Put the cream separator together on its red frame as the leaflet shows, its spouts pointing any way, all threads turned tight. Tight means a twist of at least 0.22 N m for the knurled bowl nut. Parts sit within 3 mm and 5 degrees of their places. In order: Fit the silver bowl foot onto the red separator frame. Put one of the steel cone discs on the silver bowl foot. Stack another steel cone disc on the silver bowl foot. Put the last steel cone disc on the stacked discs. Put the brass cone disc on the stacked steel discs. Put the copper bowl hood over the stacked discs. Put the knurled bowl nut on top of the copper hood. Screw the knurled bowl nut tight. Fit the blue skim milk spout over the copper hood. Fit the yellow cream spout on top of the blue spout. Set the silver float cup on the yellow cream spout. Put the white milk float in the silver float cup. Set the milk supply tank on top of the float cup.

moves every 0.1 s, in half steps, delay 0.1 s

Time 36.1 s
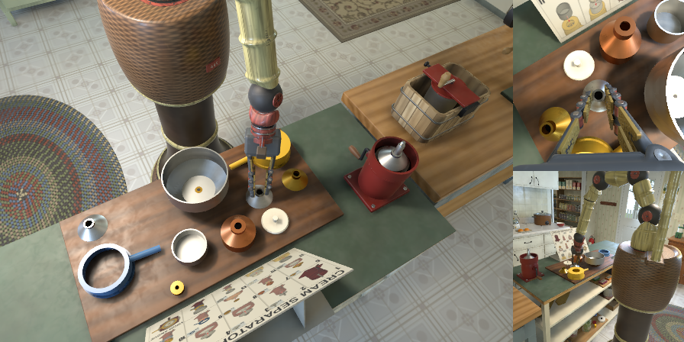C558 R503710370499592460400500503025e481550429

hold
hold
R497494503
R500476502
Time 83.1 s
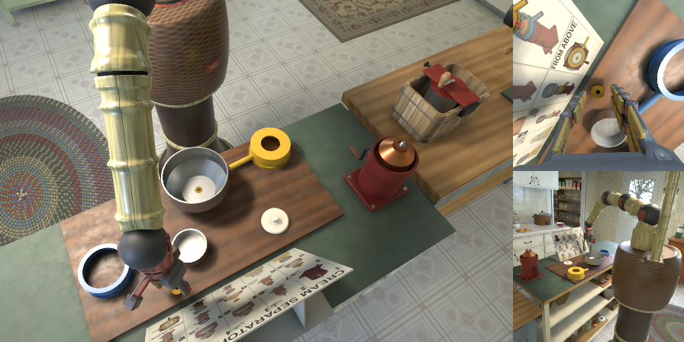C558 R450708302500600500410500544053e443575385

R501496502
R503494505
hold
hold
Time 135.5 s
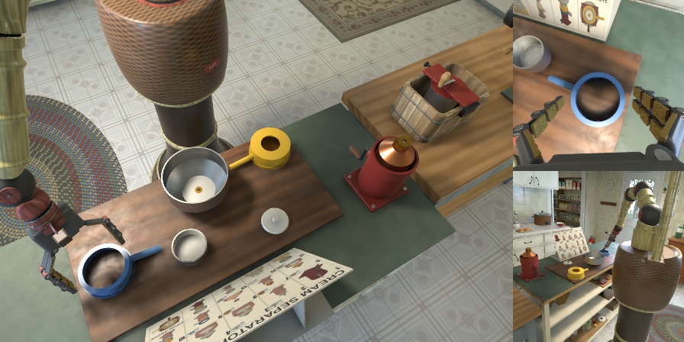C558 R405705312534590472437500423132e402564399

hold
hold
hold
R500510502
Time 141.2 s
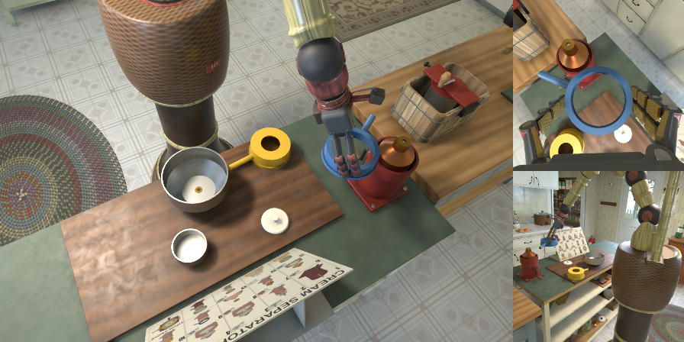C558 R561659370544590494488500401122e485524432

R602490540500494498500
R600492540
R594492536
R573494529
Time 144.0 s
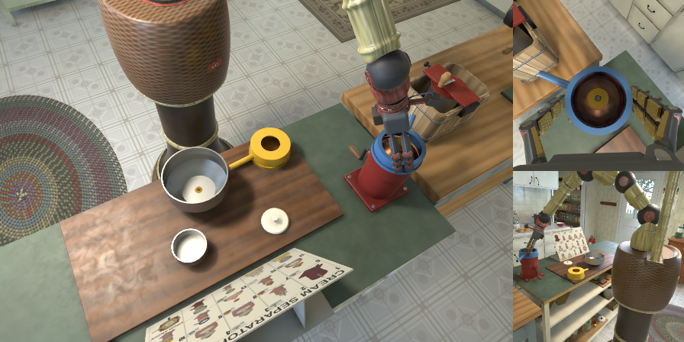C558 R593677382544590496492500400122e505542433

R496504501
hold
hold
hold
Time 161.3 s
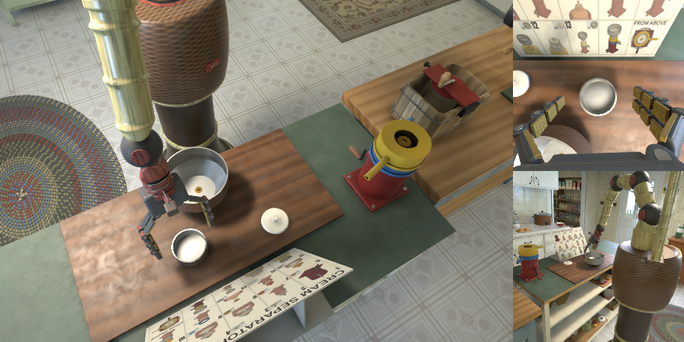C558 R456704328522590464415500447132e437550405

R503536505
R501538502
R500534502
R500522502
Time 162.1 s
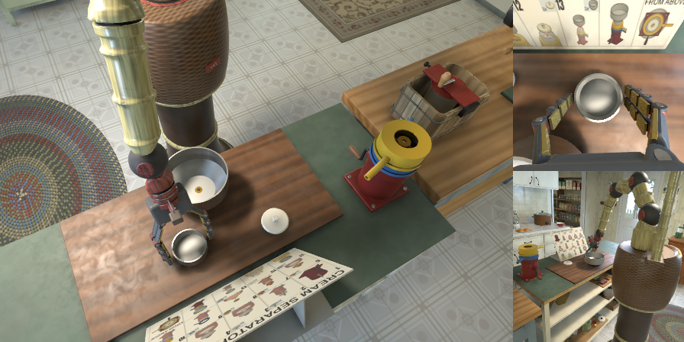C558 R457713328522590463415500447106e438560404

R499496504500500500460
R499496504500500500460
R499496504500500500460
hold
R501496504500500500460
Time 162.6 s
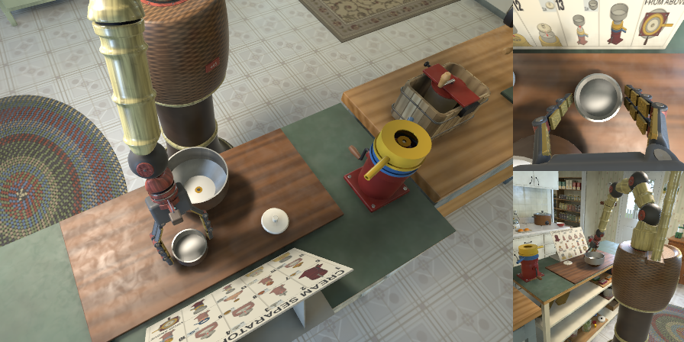C558 R457713327522590463415500447101e438560404

R501498504500500500460
R499498504500500500460
R499498504500500500490
R499494504500500500490
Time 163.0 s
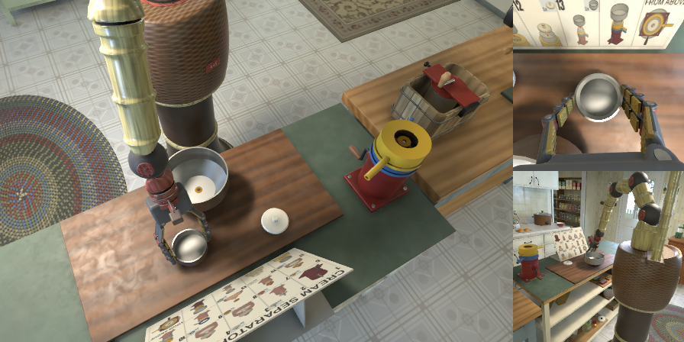C558 R457713327522590464415500447090e438559404

R503476505500500500490
R511454507500498500500
R532432514500492500500
R553424527500486500500
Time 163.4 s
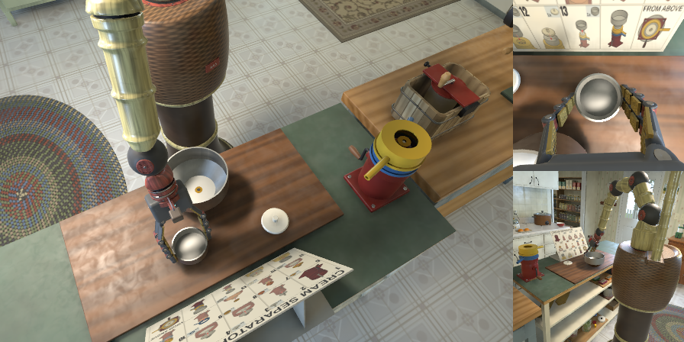C558 R458707328523590464416500446090e439552406

R573426531500482500500
R584436536500480498500
R590444537500478498500
R591448540500476498500
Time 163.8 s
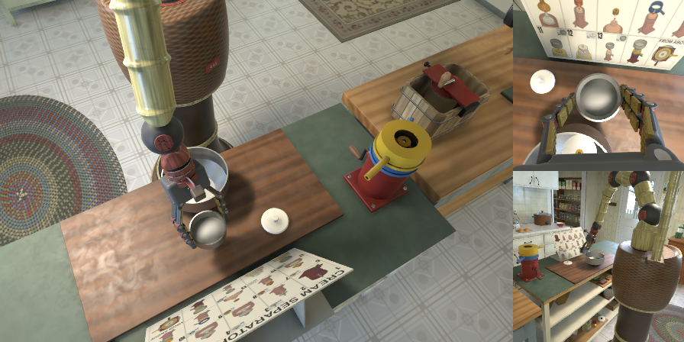C558 R475692335527590467424499436090e448539411

R591446540500476498500
R591448540502476499500
R591448540500476500500
R593448540500476500500
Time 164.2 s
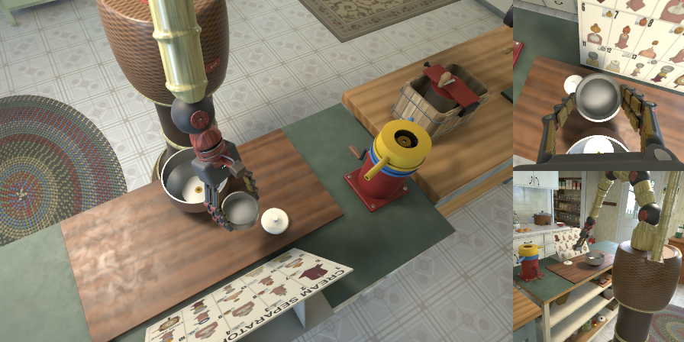C558 R495682343533590472436500423090e457529416

R593448540500476498500
R591448540500476498500
R589448539500476498500
R592448538500478498500
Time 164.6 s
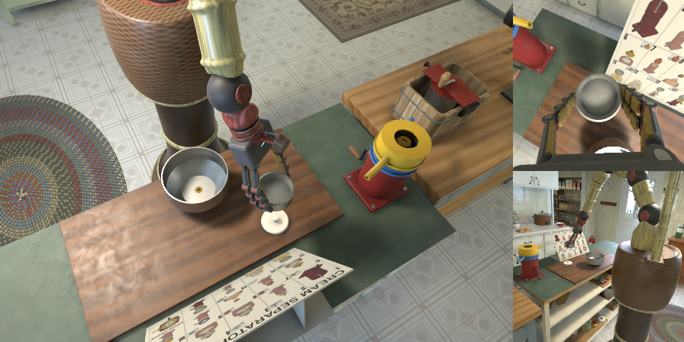C558 R515671351537590478451499413090e466522422

R592448538502478499500
R589448539502476500500
R589448539500476500500
R592448538500478498500
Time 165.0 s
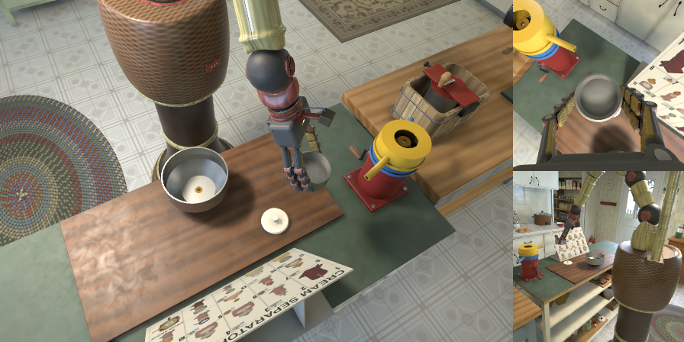C558 R538659360540591487469500405090e474516428

R594452538500478498500
R593460540500480498500
R595470541500482498500
R597476541500486498500
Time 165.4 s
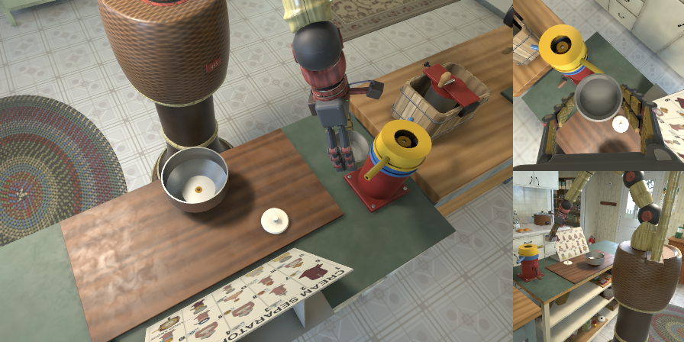C558 R559651368542591493483500401090e482516433

R599488542499488498500
R599496542499490498500
R595506541500494498500
R590510537500496498500
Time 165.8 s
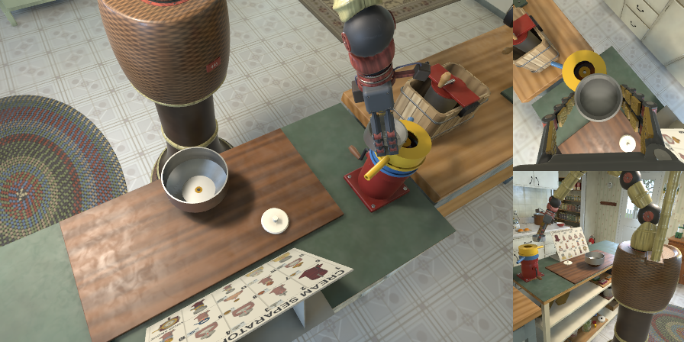C558 R581650377542591496491500400090e494520436

R569512530
R544510521
R518502510
hold
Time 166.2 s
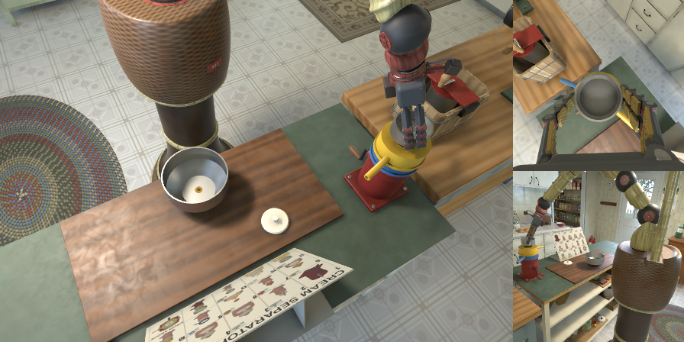C558 R593654382542591497492500400090e500525438

R494494499
hold
hold
hold
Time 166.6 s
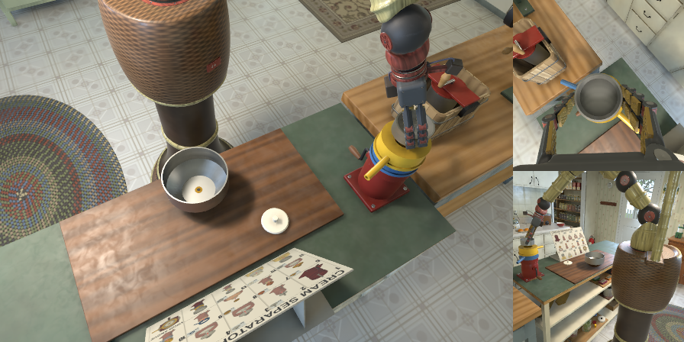C558 R593653382543590497491500400090e500525438

R498496500
R497496497
hold
hold
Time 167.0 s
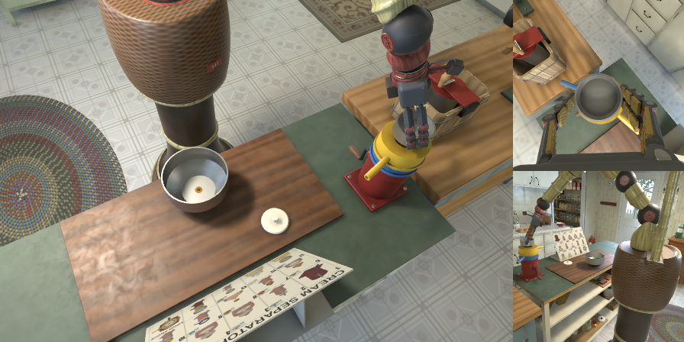C558 R593653382543590497492500400090e500525438

hold
R496496501
R496502501
R494514499
R494522499
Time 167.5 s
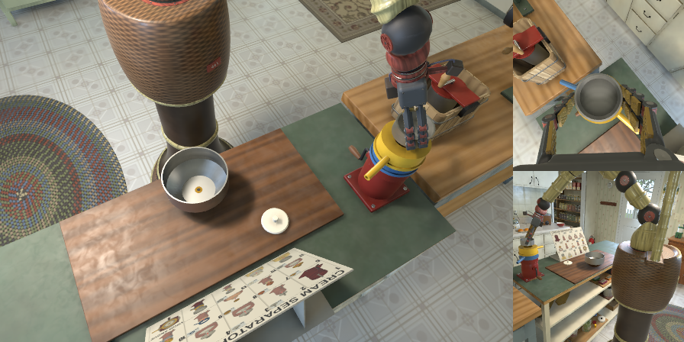C558 R593655382543590497491500400090e501526437

R494520499
R496512501
hold
hold
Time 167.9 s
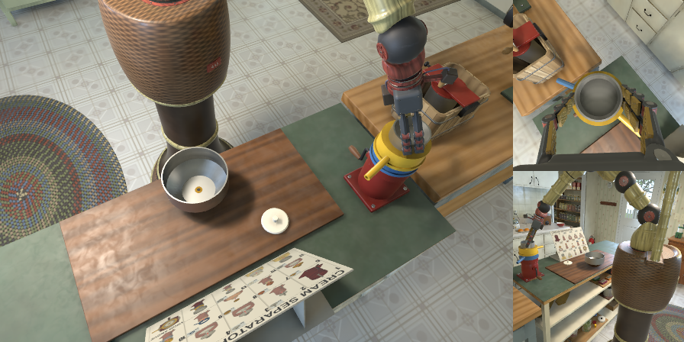C558 R592658381543590496491500400090e501528436

R496500501500500500514
hold
hold
hold
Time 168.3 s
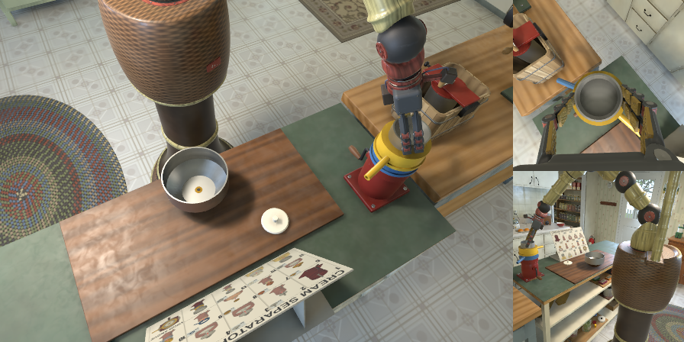C558 R592659382543590496491500400093e501528436

hold
hold
hold
R496494501
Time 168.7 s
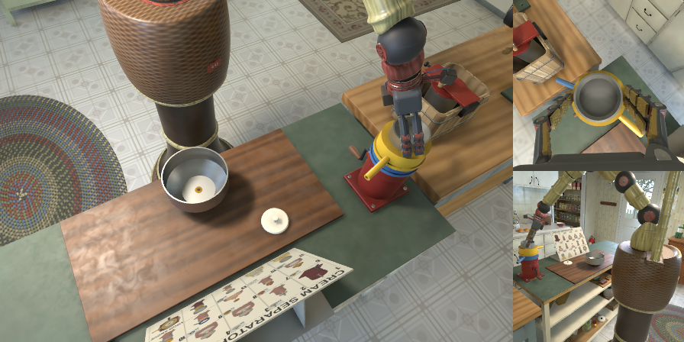C558 R592659382543590496491500400104e501528436

hold
hold
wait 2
R496484499
R496462499
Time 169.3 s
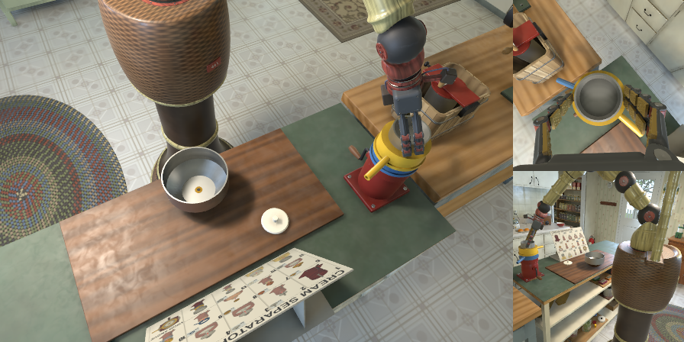C558 R592658382543590496491500400104e501527437

R488444497500502500500
R473438494501504502500
R451454482501508502500
R427488469501512504500
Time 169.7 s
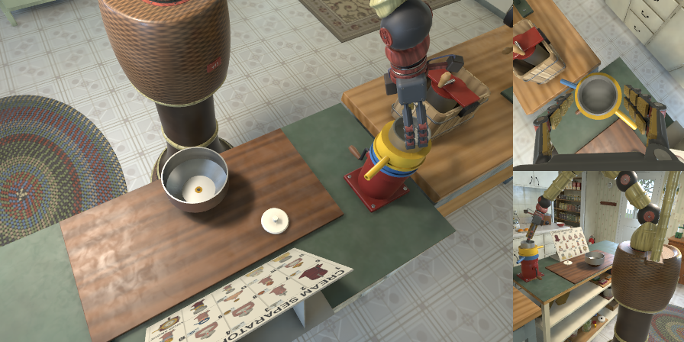C558 R589647380542591495489500401104e495520439

R410524463503514507500
R409542460503514507500
R408554462503514507500
R412558465503514507500
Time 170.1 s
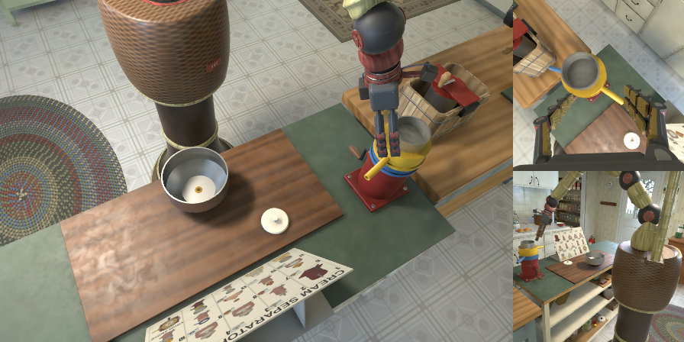C558 R570654372537592493479501402104e490520433

R411560467503514507500
R413560469501514506500
R413560469501514506500
R413562469501514506500
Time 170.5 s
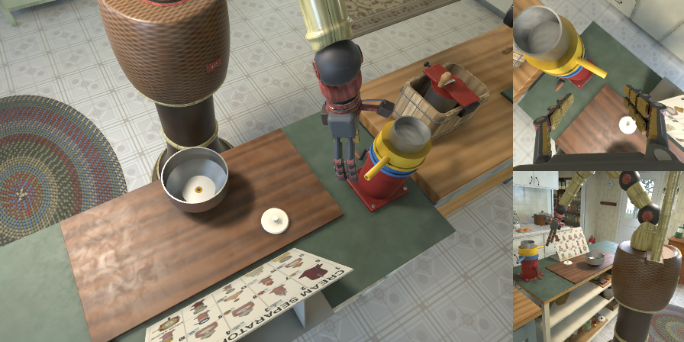C558 R552667364532594491468502405104e485525425

R414562465501516506500
R413562467501516506500
R415560468501514506500
R415560470501514506500
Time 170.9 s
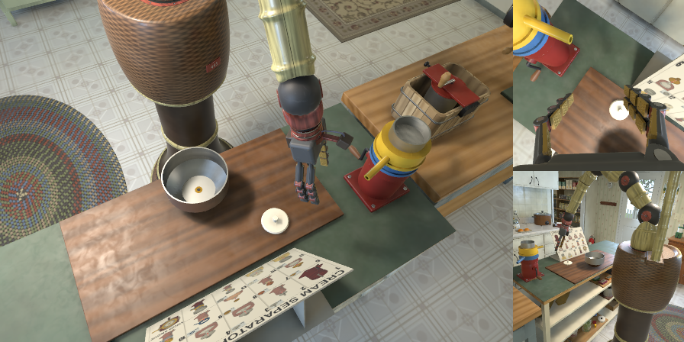C558 R533682356527596489458501409104e480533416

R419562471501514506500
R424566474501512506500
R441562480499510504500
R465554490499506504500
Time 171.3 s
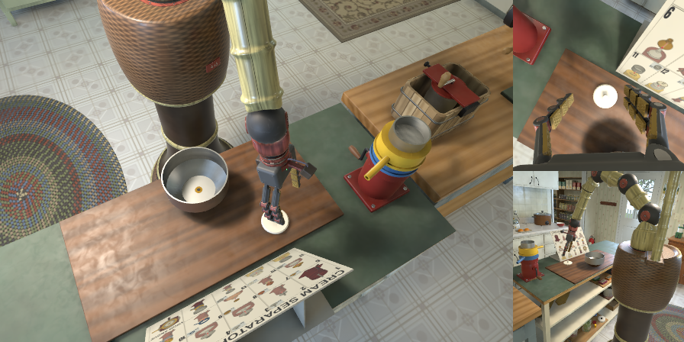C558 R516697349522597488449501414104e475543408

R488534499
R497512503
hold
hold
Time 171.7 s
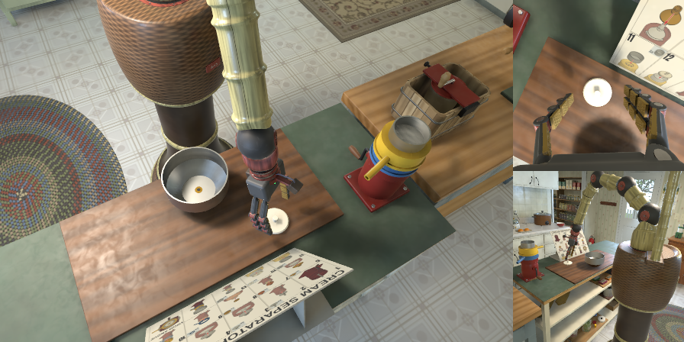C558 R513703348521597487448500415104e475546406

hold
hold
hold
R501496506
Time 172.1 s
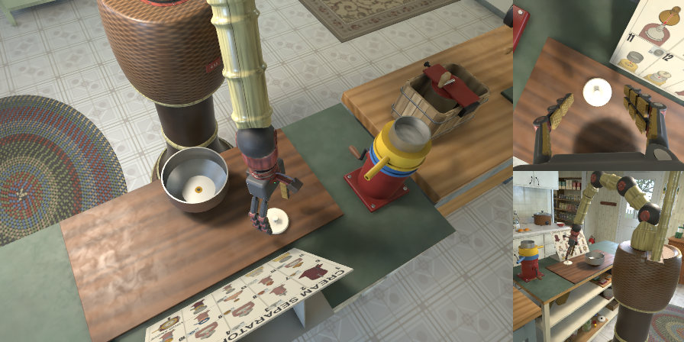C558 R513703348521597487448500415104e475546406

hold
hold
hold
R501514504500500500460
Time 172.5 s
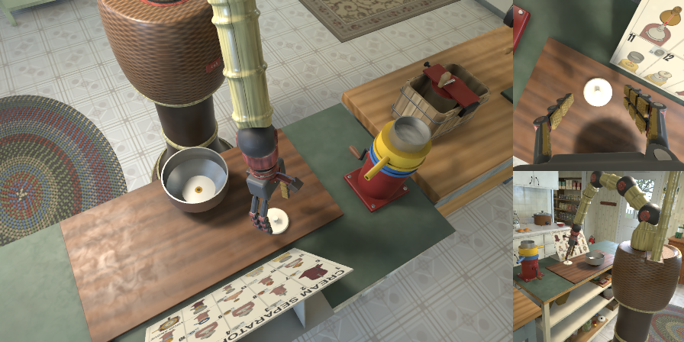C558 R513703348521597487448500415104e475546406

R503530505500500500460
R503536505500500500460
R501528502
R499514504
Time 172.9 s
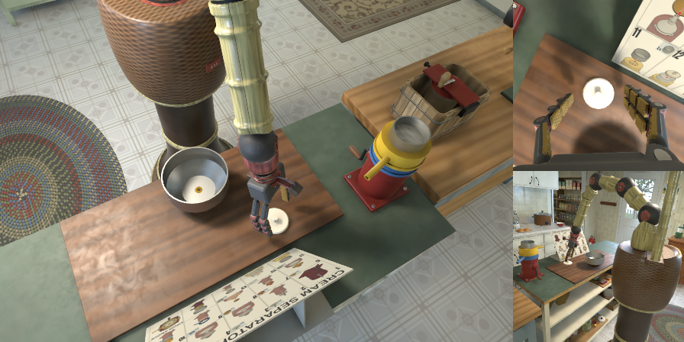C558 R514710348520597488448500415102e477552404

R499500504498500500460
R499494504498500500460
R499496506500500500460
R499498504500500500460
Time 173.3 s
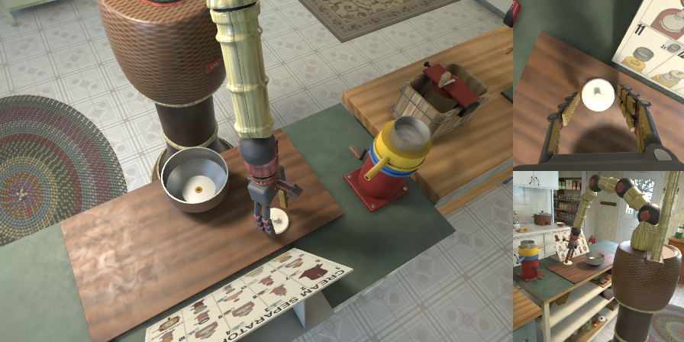C558 R514711349521597487448500415071e477553404

R500498502500500500465
hold
hold
hold
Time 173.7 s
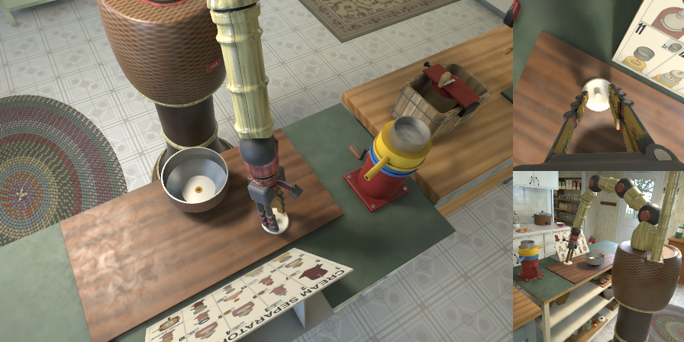C558 R514711348520597487448500415034e477553404

hold
hold
hold
R499496504500500498469
hold
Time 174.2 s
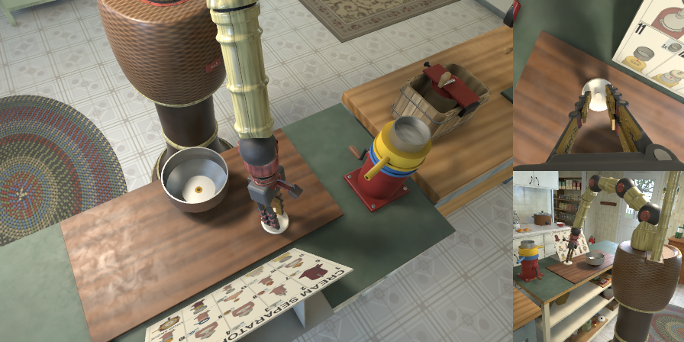C558 R514711348521597488448500415031e476553404

hold
hold
hold
hold
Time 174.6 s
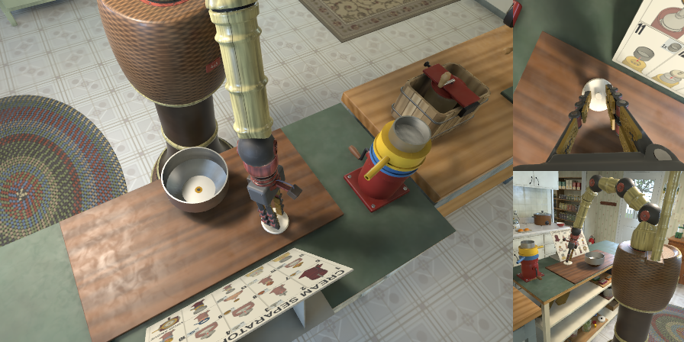C558 R514711348521597488448501415027e476553404

hold
hold
hold
hold
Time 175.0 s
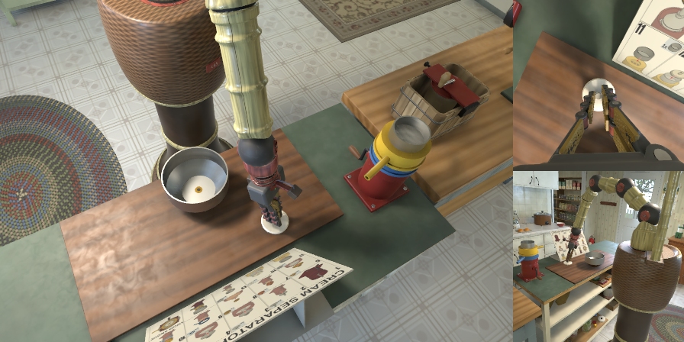C558 R514711349521597488448501415013e476553404

R499484504
R501464504
R509438506500498500500
R522414513500494500500
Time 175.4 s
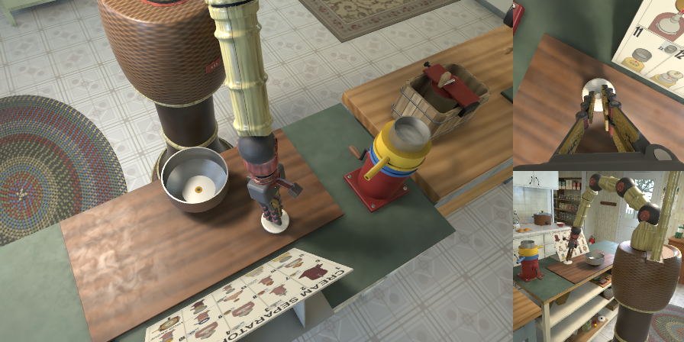C558 R514706349521597488448500415013e476547406

R537402519500490502500
R550400524500488502500
R560406526500486500500
R565410528502482499500
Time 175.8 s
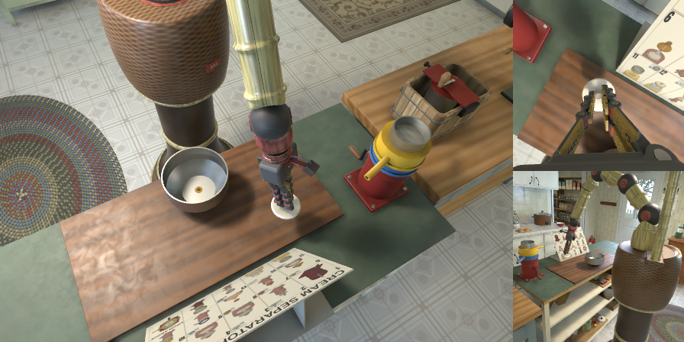C558 R525684353522597488456499410013e478532415

R567414528502482499500
R569416529500482500500
R573416531500480500500
R574418534500480500500
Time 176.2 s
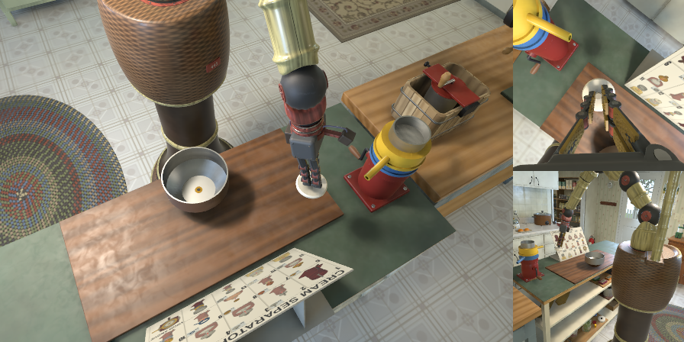C558 R538668359523597491467499406013e482523425

R574420534500482498500
R576426534502482499500
R582432536502482499500
R587442539500484500500
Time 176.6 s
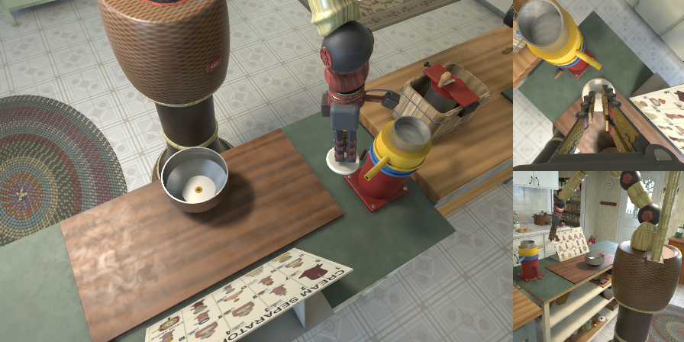C558 R555652366524597495481500402013e487518432

R591454540500488500500
R595464541500490498500
R595476541500492498500
R595488541
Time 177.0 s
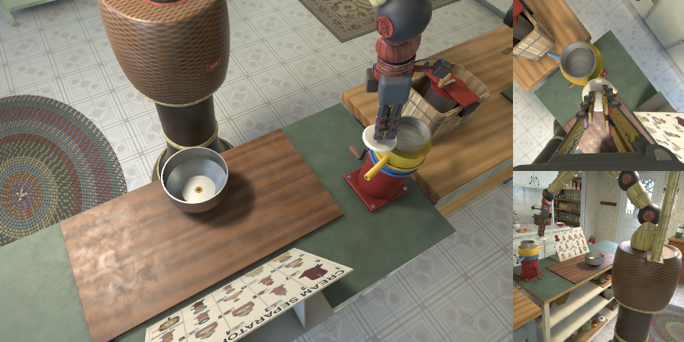C558 R576643374524597497490500401013e495520438

R582498538500498498500
R559500528
R533498516
R509496506
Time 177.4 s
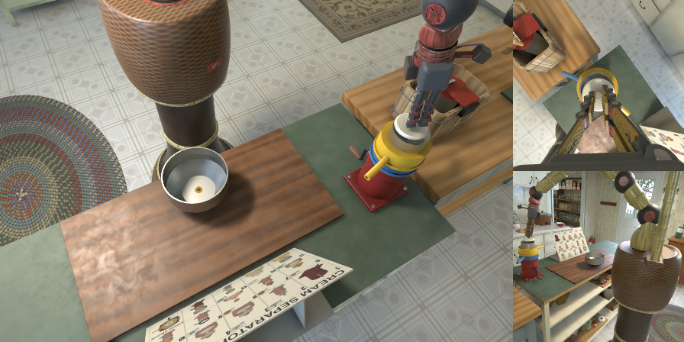C558 R593643382524597498491500400013e503525440

hold
hold
hold
hold
